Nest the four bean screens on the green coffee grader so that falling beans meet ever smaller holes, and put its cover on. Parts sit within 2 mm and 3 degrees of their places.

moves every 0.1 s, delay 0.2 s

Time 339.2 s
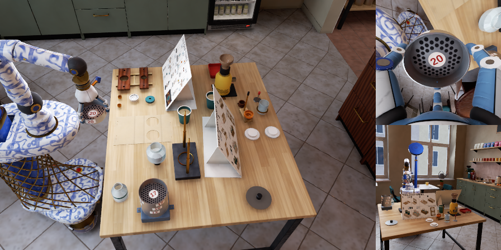C550 R400747476500600500559500419119t500429647i559530648m442530647e320674485

B502446499
B502448499
B502451499
B502454499
B502457499
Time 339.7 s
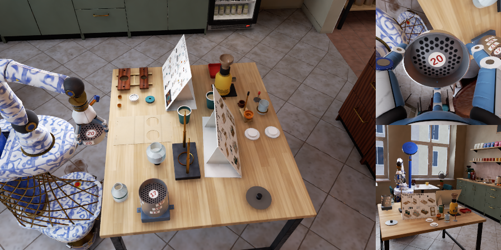C550 R404748447500600500559500419119t500429647i559530648m442530647e324674457

B502460498
B502463499
B501466499
B501469499
B501473499
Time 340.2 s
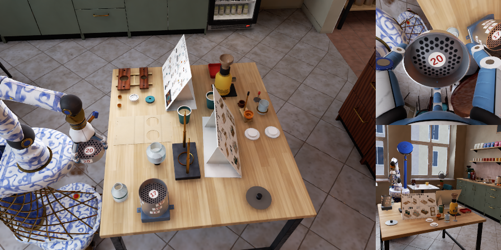C550 R407748427500600500558500419119t500429647i559530648m442530647e327674436

B501476500
B501480500
B501484499
B501488499
Rt501526502m530478498 B500492500
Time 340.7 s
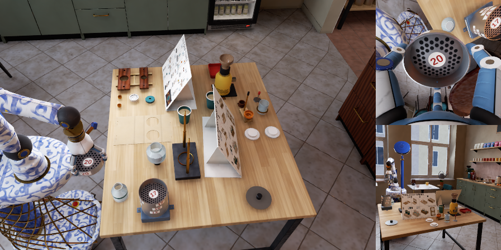C550 R409747415500600500558500419119t500429647i559530648m442530647e329674425

hold
Rt501525502
hold
hold
Rt501526502
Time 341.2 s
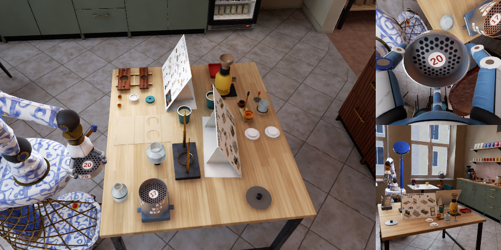C550 R409747413500600500558500419119t500428647i558530648m442529647e329674423

hold
hold
R501500500
R509503499
R519506497
R530511496
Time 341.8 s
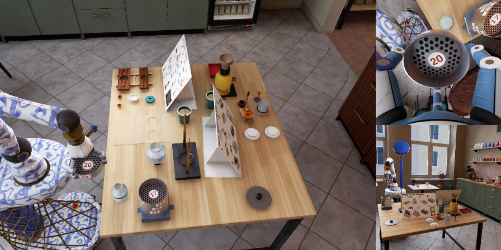C550 R410748412500600500558500419119t500428647i558530648m442529647e331674425

R539513495
R545516494
R548518493
R548518492
R548518493
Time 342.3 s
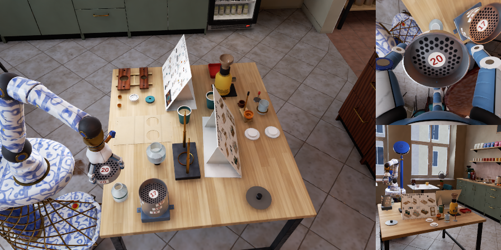C550 R431755410499600500558501418119t500428647i558530648m442529647e360680447

R548518493
R548518493t501526502i467476497m531480498
R546520493
R544523494
R537526495
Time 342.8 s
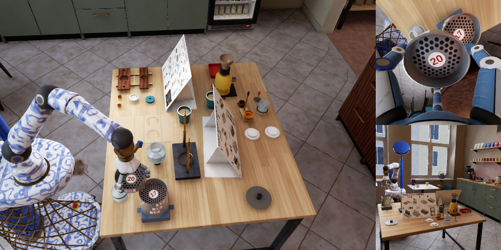C550 R456766406499600500558501418119t500428647i558530648m442529647e385696446

R528528497
R516524499
R506519499
R501510500
hold
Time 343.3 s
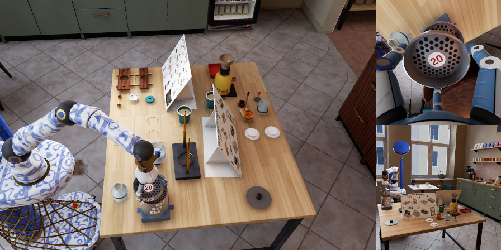C550 R468779405500600500558500419119t500428647i558530648m442529647e396708442

hold
hold
hold
R505501502
R509503504
R509505504
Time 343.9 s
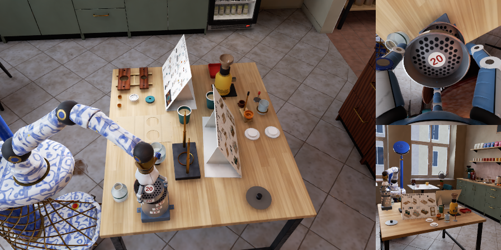C550 R469780405500600500558500418119t500428647i558530648m442529647e397708442

R506506502
R502507500
R501507500
R500506500
R500506500
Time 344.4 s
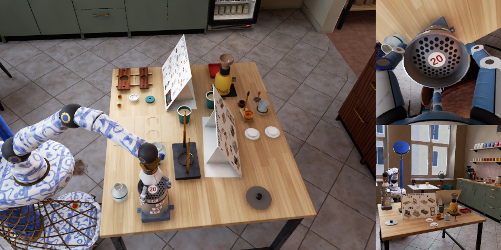C550 R472784406500600500558500418119t500428647i558530648m442529647e399711442

hold
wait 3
R500500500t501519503i475482500m523484500
Rt500507501i492494501m508495501
Rt500499500i501500500m499500500
Rt500499500i501501500m499501500
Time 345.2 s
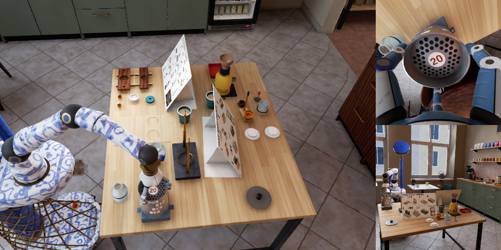C550 R472786406500600500558500418120t500427647i559530648m441529647e399712442

Rt500499500i501501500m499501500
Rt500499500i501501500m498501500
Rt500496500i505503500m495504500
Rt500494501i510508500m490508500
Rt500493500m491508500
Ri505506499m494506499
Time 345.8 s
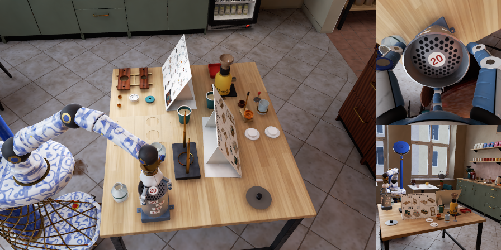C550 R472786406500600500558500418135t500422647i566535648m435535647e399712442

hold
hold
R499498500t500501500m500501500
R499491500
R499481501
R496470503500499500500e494492502
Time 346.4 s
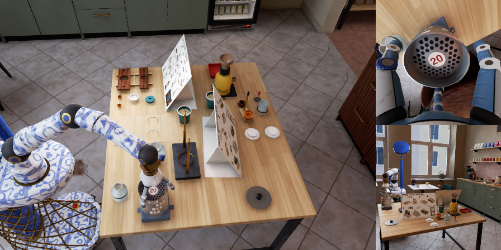C550 R472785406500600500558500418142t500418647i571540647m429541647e399711442

R492463507500497500500t500503500i498499500m503499500
R482461515500491500500t500509500i493496500m507496500
R473465522499486501500t500512500i490494500m510494500
R465472528499483501500t500511500i490495500m509494500
R461480532500483501500t500508500i491495500m509495500
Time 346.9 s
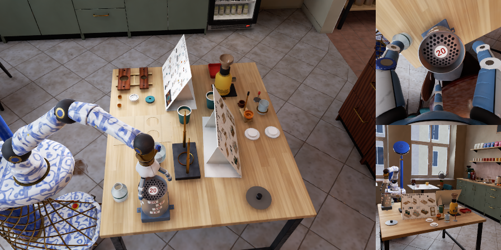C550 R466768411501600500565500424136t500424647i566538647m434538647e390701446

R459485534500483501500t500506500i491495500m509495500
R459486534500483501500t500504500i491495500m509495500
R458487534500483501500t500505500i491495500m509495500
R458487534500483501500t500506500i491495500m509495500
R458488534500483502500t500508500i490494500m510495500
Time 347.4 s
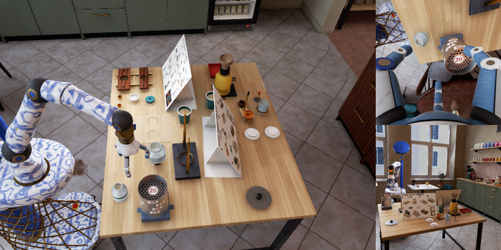C550 R446758427501600500585499447106t500436647i552530647m448530647e365684451

R459488534500483502500t500508500i490494500m510494500
R459487534500483501500t500508500i490494500m510494500
R458487534500483501500t500508500i490494500m510494500
R459488534500483501500t500508500i495497500m505497500
R463489531500484502500t500510500i495497500m505497500
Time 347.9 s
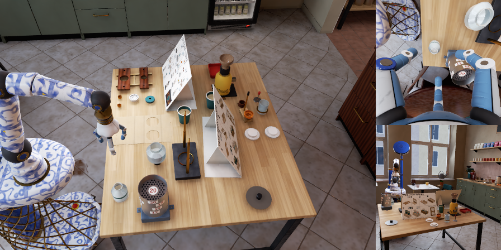C550 R424752445501600500597499476077t500448647i538522647m462522647e341675440

R470491525500488502500t500512500
R479493518500491501500t500503499i494497498m506496498
R489496510t500510497i485491495m516491495
R496499503t500501500i499500500m501499500
Rt500509499i494497499m506497499
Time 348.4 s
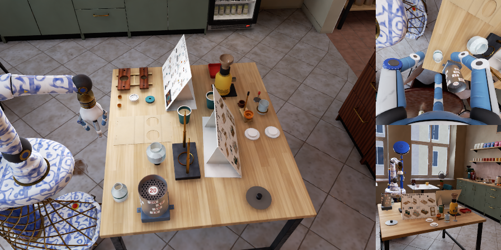C550 R409747458501600499600499498057t500460646i530517646m470517646e333674429

Rt500500501i508505502m492505502
Ri506503501
R500500500t500497501 B500501500
B500504500
B500507500
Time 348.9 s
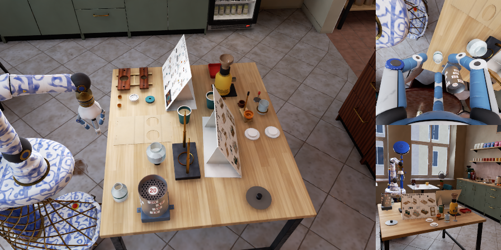C550 R408747458500600500600500498053t500465646i529517646m470517646e333674430

B499510500
B499512500
B499515500
B499519501
B499522501
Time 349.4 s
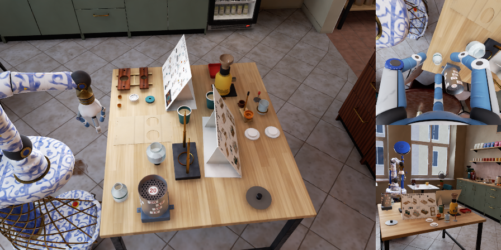C550 R407747463500600500600500498056t500464647i531518646m469518646e332674435

B499524500
B499526500
B499529500
B499532501
B498534501
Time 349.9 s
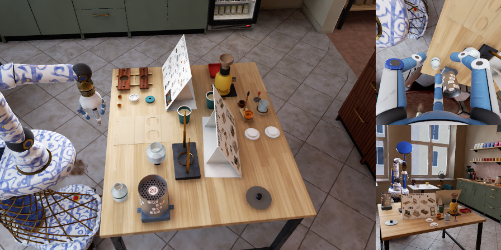C550 R406747475500600500600500499056t500464647i531518646m469518646e330674448

B498536500
B498538500
B498541501
B498543501
B498545500
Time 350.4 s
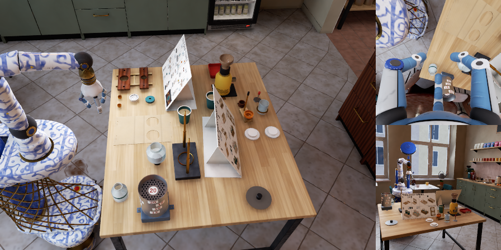C550 R403747494500600500600500499056t500464647i531518646m469518646e327674467

B498546500
B498548501
B498549501
B498551501
B498552501
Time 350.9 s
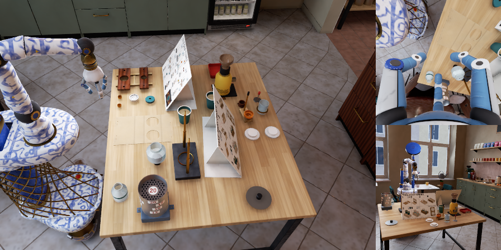C550 R400747518500600500600500499056t500464647i531518646m469518646e324674492

B497553501
B497554501
B498555501
B498555501
B497556500
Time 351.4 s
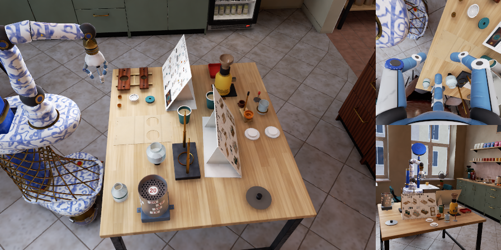C550 R395747546500600500600500499056t500464647i531518646m469518646e320674520

B497556500
B497557501
B498557501
B498556501
B497556501
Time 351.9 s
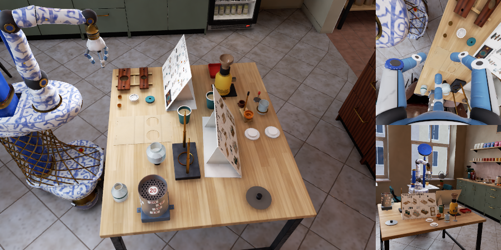C550 R391747576500600500600500500056t500464647i531518646m469518646e315674549

B497556501
B497555501
B498554501
B498554500
B498553500
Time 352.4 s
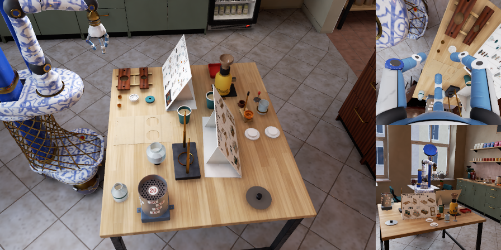C550 R386747605500600500600500500056t500464647i531518646m469518646e311674578

B497551501
B497550501
B498548501
B498547501
B498545501
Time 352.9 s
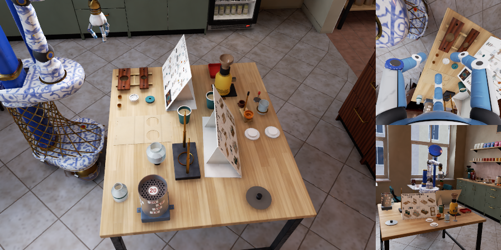C550 R382747632500600500600500500056t500464647i531518646m469518646e306674605

B498544500
B498542500
B498539501
B498537501
B499535500
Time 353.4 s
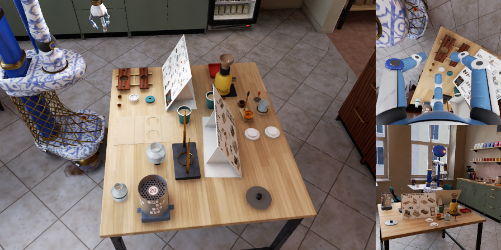C550 R378747655500600500600500500056t500464647i531518646m469518646e303674627

B499533500
B499530501
B498527501
B498525500
B499522500
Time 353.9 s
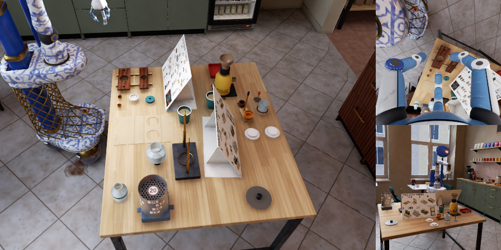C550 R375747673500600500600500501056t500464647i531518646m469518646e300674644

B500520500
B499517500
B499514500
B499511501
B500508500
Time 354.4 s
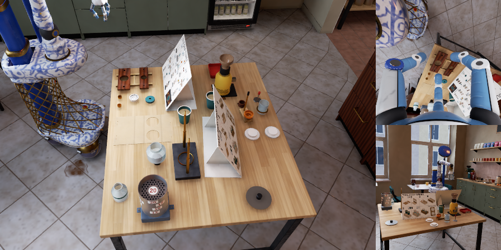C550 R374747683500600499600500501056t500464647i531518646m469518646e298674654

B500505500
hold
B500502498
B500505493
B500510486
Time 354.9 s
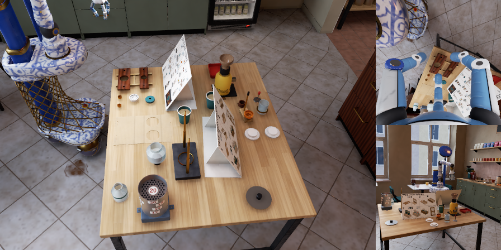C550 R373747686500600500600500501056t500464647i531518646m469518646e298674656

B500514480
B500518475
B501521469
B501525464
B501530458
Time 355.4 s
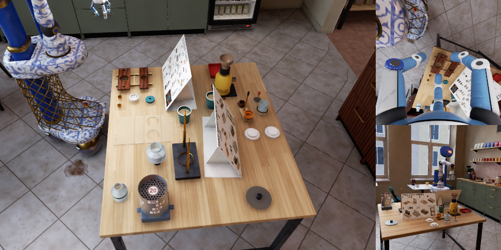C550 R374747687500600500600500494056t500464647i531518646m469518646e297674663

B501534453
B502537448
B502539444
B503542440
B503545436
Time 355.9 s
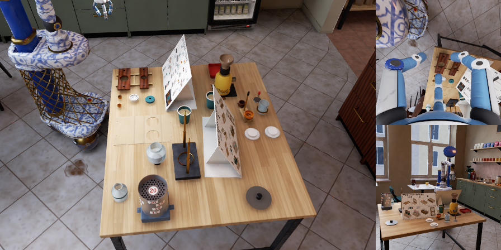C550 R377747687500600500597500477056t500464647i531518646m469518646e297674677

B503548432
B503550429
B503552427
B503553424
B504555422
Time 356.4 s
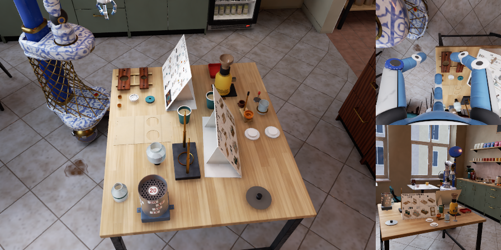C550 R381747688500600500589500454056t500464647i531518646m469518646e301674698

B504556421
B504556421
B504556420
B504556420
B504556421
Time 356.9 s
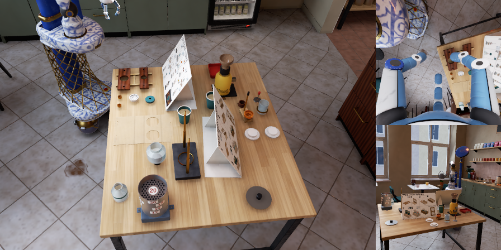C550 R385747687500600500572500431056t500464647i531518646m469518646e312674719

B504556422
B504555423
B504553425
B504551427
B503550429
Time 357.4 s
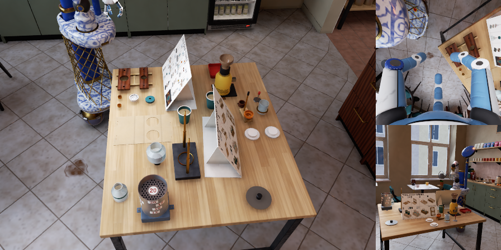C550 R390747685500600500550500413056t500464647i531518646m469518646e328674737

B502548433
B502545437
B503542440
B503539444
B502536449
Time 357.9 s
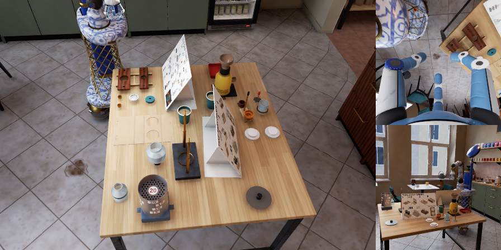C550 R393747682500600500527500404056t500464647i531518646m469518646e345674747

B501532454
B501529459
B501525465
B500521470
B500517476
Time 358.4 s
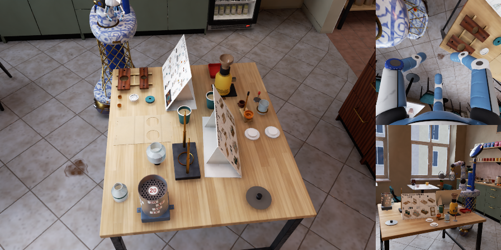C550 R394747680500600500510500400056t500464647i531518646m469518646e358674752

B500513482
B500509488
B500505493
hold
hold
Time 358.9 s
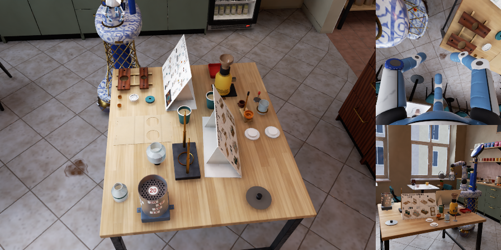C550 R395747679500600500503500400056t500464647i531518646m469518646e363674753

hold
hold
hold
B500502500
B500504500
B500507500
